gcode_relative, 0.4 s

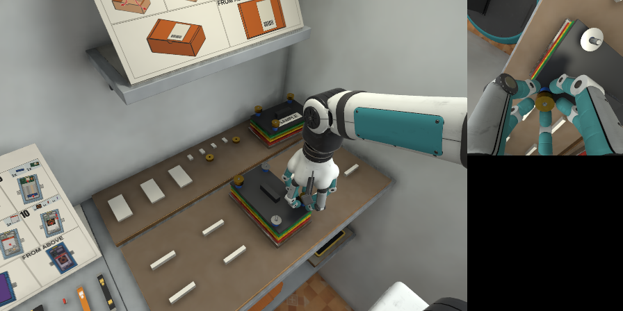R 407 -65 106, 0 -1 -100, 94 -35 0, 32, tips 0 -24 147, 23 -8 147, 14 19 146, -13 19 146, -22 -7 146. Base. Camera 186 309 648, 57 -42 -70, -60 -80 -1

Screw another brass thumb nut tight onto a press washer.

G91 G1 X0.2 Y0.5 Z0.1 A0.3 B0.3 C45.0 S31.6
